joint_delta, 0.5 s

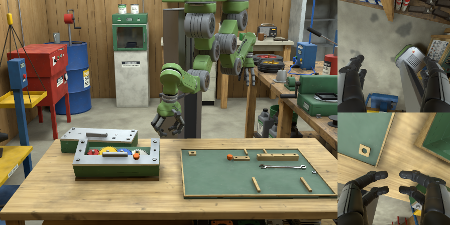R joints 83 -41 76 78 103 160 147, 93 -488 954, -11 7 -99, -54 -84 0, 21, tips 19 -18 131, 18 19 130, -18 18 130, -18 -19 130. L joints 92 -49 77 90 71 -160 110, 69 468 978, 0 0 -100, 65 -76 0, 126, tips 18 74 147, 18 -74 147, -18 -74 147, -18 74 147. Torso joints 779. Base. Camera 829 -1669 1498, -50 81 -31, 85 53 0

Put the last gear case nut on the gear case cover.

R383561480461523471429501t500500500i500500500m500500500r500501500 L500500501500500500500500 B500500500
